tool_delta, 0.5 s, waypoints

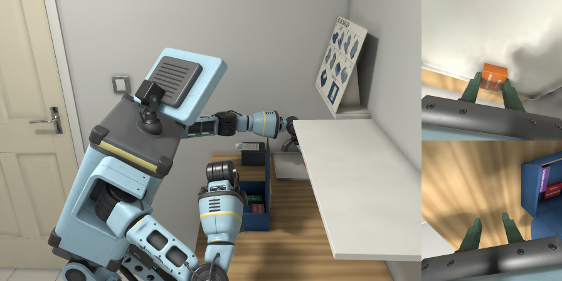R 64 730 1000, 27 95 16, 8 -19 98, 40. L 433 842 1609, 42 91 2, -7 1 100, 39. Base. Camera 865, -2 41 91, 100 4 0

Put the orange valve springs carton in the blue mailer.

R500500500500500499500 L503492410500500500499 B500500500
